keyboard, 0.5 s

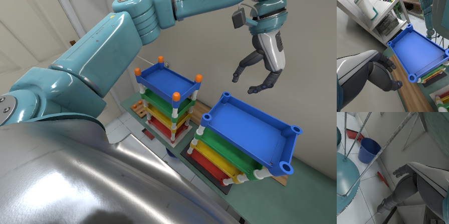R 233 859 -139, 6 100 1, 27 -2 96, 96, tips 15 -12 123, 21 106 124, 4 106 125. L 237 227 279, -16 98 11, -76 -19 62, 40, tips 15 -19 124, 21 -74 126, 4 -74 125. Base. Head 38 53. Camera 1460, 0 80 60, 100 0 0

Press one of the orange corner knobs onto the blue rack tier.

L> a50 f41 w104 i1 q4 j1 x1
